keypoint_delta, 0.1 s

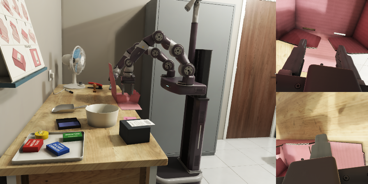R -219 369 1872, -18 73 -66, -17 63 76, 0. L -59 333 1564, 0 100 0, 97 0 24, 57. Base. Camera 1281, 1 20 98, 100 -6 0

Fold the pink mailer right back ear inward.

R486503464498498497496504504 L502512500490502499499498501 B500500500
